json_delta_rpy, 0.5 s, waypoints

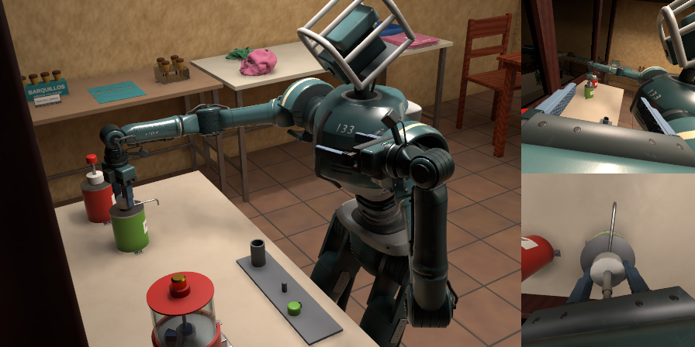R 568 -448 958, 0 0 -100, -33 94 0, 52. L 243 216 1300, 24 -97 -7, -97 -23 -8, 110. Base. Camera 847 1059 1751, -40 -80 -44, -88 47 -5

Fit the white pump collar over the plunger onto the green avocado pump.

{"right": {"position": {"x": -0.1, "y": -1.0, "z": -1.0}, "rotation": {"roll": 0.0, "pitch": 0.0, "yaw": 2.0}, "grip": 0.59}, "left": {"position": {"x": 0.2, "y": -0.2, "z": 0.0}}}
